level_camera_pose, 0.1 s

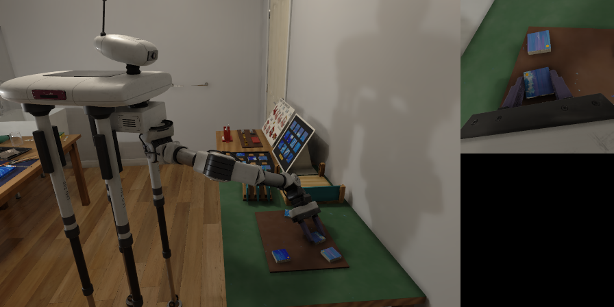R 315 702 878, 35 67 -66, -89 1 -46, 49. Base. Camera 725, -1 38 93, 100 2 0
R579676469535567434411501454049 B500500500

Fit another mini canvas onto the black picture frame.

R579672469535567434412501453039
